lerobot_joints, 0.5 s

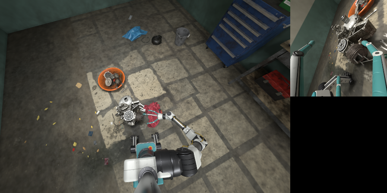R joints 18 43 -41 93 117 -41 83, 460 -52 431, 19 91 -38, -9 -37 -93, 175, tips 0 -96 200, 83 48 200, -83 48 200. Torso joints 168. Base. Head -6 69. Camera 253 -13 1655, 36 -3 -93, -10 -100 0
{"j1.pos": 18.1, "j2.pos": 43.1, "j3.pos": -41.0, "j4.pos": 92.6, "j5.pos": 116.8, "j6.pos": -41.4, "j7.pos": 82.9, "grip.pos": 100, "thumb_x.pos": 0.0, "thumb_y.pos": -96.2, "thumb_z.pos": 199.6, "index_x.pos": 83.2, "index_y.pos": 48.0, "index_z.pos": 199.6, "middle_x.pos": -83.3, "middle_y.pos": 48.0, "middle_z.pos": 199.6, "t1.pos": 167.8, "forward.pos": 0.0, "left.pos": 0.0, "turn_left.pos": 0.0, "pan.pos": -5.5, "tilt.pos": 68.8}

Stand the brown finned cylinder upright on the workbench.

{"j1.pos": 17.7, "j2.pos": 42.8, "j3.pos": -36.9, "j4.pos": 95.5, "j5.pos": 113.9, "j6.pos": -41.7, "j7.pos": 83.0, "grip.pos": 100, "thumb_x.pos": 0.0, "thumb_y.pos": -96.2, "thumb_z.pos": 199.6, "index_x.pos": 83.2, "index_y.pos": 47.9, "index_z.pos": 199.6, "middle_x.pos": -83.2, "middle_y.pos": 47.9, "middle_z.pos": 199.6, "t1.pos": 117.4, "forward.pos": 0.1, "left.pos": 0.0, "turn_left.pos": 0.0, "pan.pos": -5.5, "tilt.pos": 68.8}
